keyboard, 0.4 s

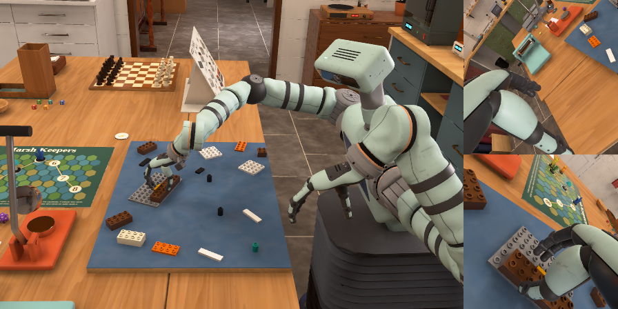R -186 713 1055, -2 100 -2, -94 -1 33, 40, tips 13 13 104, 20 65 106, 5 66 105. L 173 472 621, 0 100 0, 100 0 4, 81, tips 13 10 103, 18 -89 104, 3 -90 105. Base. Camera 775, 2 50 87, 100 -3 0

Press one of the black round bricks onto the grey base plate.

R> d2 r8 w1 x3 thumb 0 3 0 index 0 -2 0 middle 0 -2 0
